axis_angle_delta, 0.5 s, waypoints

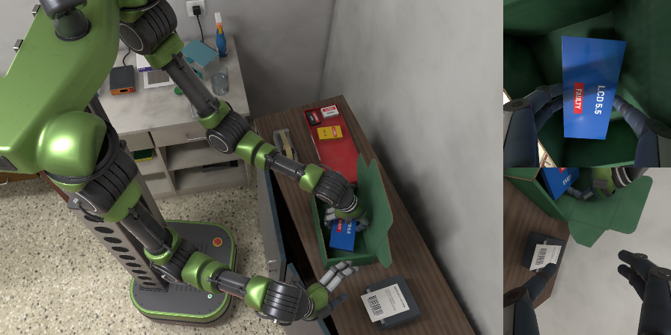R 632 -294 1207, 75 56 -35, 6 47 88, 89, tips 0 -54 146, 12 53 146, -12 53 146. L 655 -61 1034, -1 0 -100, 99 -15 -1, 67, tips 0 45 145, 12 -40 146, -12 -40 147. Base. Camera 452 -615 2307, -7 50 -86, 100 9 -3

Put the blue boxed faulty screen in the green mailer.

right position: 0.0 0.0 0.0; gripper: 9.0; thumb: 0.0 0.0 0.0; index: 0.0 0.0 0.0; middle: 0.0 0.0 0.0
left position: 0.0 0.0 -4.1; rotation: -0.70 -0.72 0.03 0.4; gripper: 5.3; thumb: 0.0 -1.2 -0.1; index: 0.0 1.0 -0.1; middle: 0.0 1.1 -0.1
base: 0.0 0.0 0.0
